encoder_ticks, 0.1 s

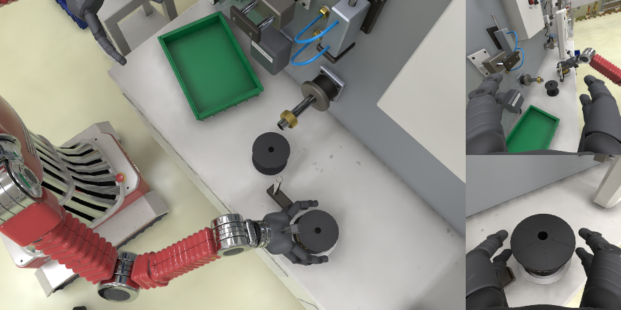R joints 19 33 32 110 21 -70 102, 568 -639 98, 72 -41 -56, -50 -87 0, 114, tips 18 -65 146, 18 65 147, -18 65 147, -18 -65 147. L joints 81 16 -42 131 -127 72 -78, 489 -111 390, 41 -87 -27, -90 -34 -26, 126, tips 18 74 147, 18 -74 147, -18 -74 147, -18 74 147. Torso joints 164. Camera 381 -632 1057, 15 26 -95, 81 -59 -4
2264,2421,2408,3305,2288,1253,3213,114,18,-65,146,18,65,147,-18,65,147,-18,-65,147,2975,2230,1567,3537,601,2863,1166,126,18,74,147,18,-74,147,-18,-74,147,-18,74,147,164

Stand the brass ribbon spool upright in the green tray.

2276,2418,2397,3274,2281,1275,3208,115,18,-65,146,18,66,147,-18,66,147,-18,-66,147,2974,2230,1567,3536,601,2863,1165,126,18,74,147,18,-74,147,-18,-74,147,-18,74,147,164
